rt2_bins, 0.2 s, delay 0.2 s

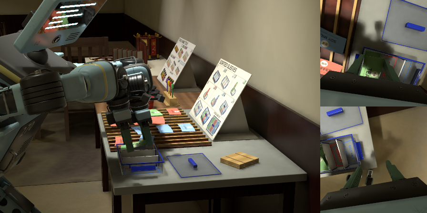R 476 -136 136, 19 5 -98, 36 -93 2, 68. L 488 124 66, 20 4 -98, 37 -93 4, 56. Base. Camera 807 -1562 625, -16 96 -25, 99 16 0

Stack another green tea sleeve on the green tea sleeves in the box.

0 128 128 128 128 128 128 97 128 128 128 128 128 128 97 128 128 128
